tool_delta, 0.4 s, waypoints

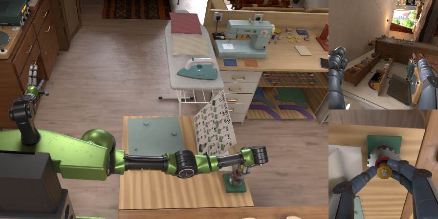R 493 1304 864, 0 100 0, 20 0 -98, 19, tips 0 -19 146, 12 16 147, -12 19 147. L -627 1083 1281, 3 -32 95, 1 95 32, 126, tips 0 75 145, 12 -74 147, -12 -74 147. Base. Camera 2203, 5 71 70, 100 -7 0

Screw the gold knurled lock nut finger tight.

R499500499500500570482t500513495i500492497m500490496 L500500500500500500500 B500500500
